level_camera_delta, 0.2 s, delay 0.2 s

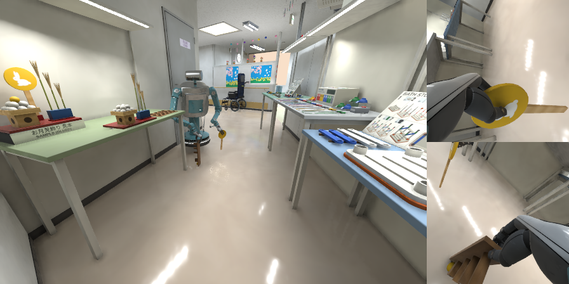R -193 701 1791, -9 100 0, 95 9 -30, 6, tips 15 33 124, 22 53 125, 5 55 125. L 113 689 2056, 41 88 24, -46 -2 89, 3, tips 14 -35 124, 19 -53 126, 3 -54 125. Base. Camera 1036, -1 37 93, 100 1 0

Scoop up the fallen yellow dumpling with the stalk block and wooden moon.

R478499507500499500494t507531486i497478488m499494497 L500499500500500500497t502477491i500517492m501508496 B500500500
